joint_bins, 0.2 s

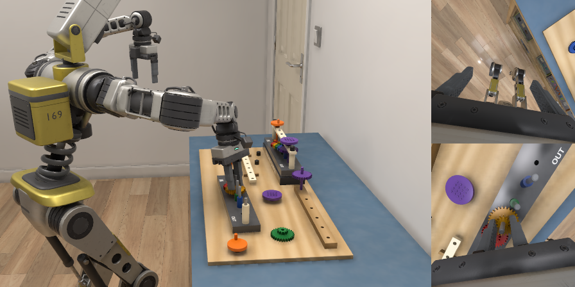R joints 58 100 -74 127 -105 79 117, 281 -441 68, 1 -18 -98, -100 -6 0, 25. L joints 114 35 -86 104 -67 102 -108, 387 116 290, 0 0 -100, 0 -100 0, 110. Torso joints 376. Base. Camera -598 -1260 610, 66 67 -33, 71 -70 -1

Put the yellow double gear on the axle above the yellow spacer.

128 128 128 128 128 128 128 86 128 128 128 128 128 128 128 255 128 128 128 128
